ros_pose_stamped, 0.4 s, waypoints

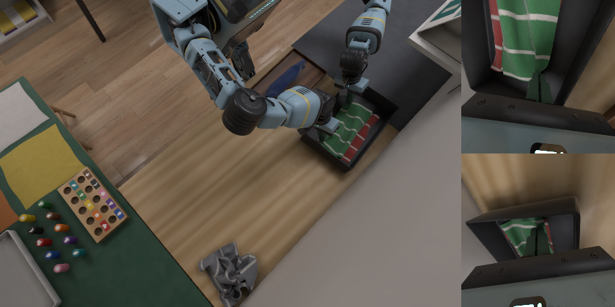R 555 -53 45, 37 8 -93, -93 -6 -37, 2. L 525 151 44, 36 7 -93, -93 -5 -37, 2. Base. Camera 600 -584 1004, -24 23 -94, 69 72 0
right_pose: {position: {x: 0.5548, y: -0.0526, z: 0.0448}, orientation: {x: -0.719, y: 0.668, z: -0.109, w: 0.158}}
right_gripper: {position: 0.0018}
left_pose: {position: {x: 0.5251, y: 0.1509, z: 0.0441}, orientation: {x: -0.716, y: 0.672, z: -0.110, w: 0.151}}
left_gripper: {position: 0.0021}
base: {forward: 0.0000, left: 0.0000, turn_left: 0.000}

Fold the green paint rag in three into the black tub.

right_pose: {position: {x: 0.5492, y: -0.0535, z: 0.0435}, orientation: {x: -0.719, y: 0.668, z: -0.108, w: 0.158}}
right_gripper: {position: 0.0000}
left_pose: {position: {x: 0.5250, y: 0.1508, z: 0.0431}, orientation: {x: -0.716, y: 0.672, z: -0.110, w: 0.151}}
left_gripper: {position: 0.0010}
base: {forward: 0.0001, left: -0.0001, turn_left: 0.000}
